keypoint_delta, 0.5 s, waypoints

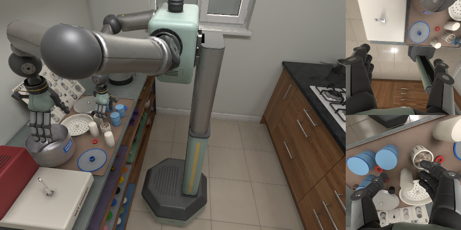R -362 752 873, -3 100 1, -30 0 -95, 67, tips 0 -43 145, 23 42 146, 0 41 147, -23 41 147. L -407 502 513, 0 100 0, 12 0 99, 126, tips 0 76 145, 23 -74 147, 0 -74 147, -23 -74 147. Base. Camera 1723, 2 66 75, 100 -3 0

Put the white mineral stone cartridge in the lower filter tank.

R494514443517500499499500497t500500500i500501500m500501500r500501500 L500500499500499502500500502 B500501501
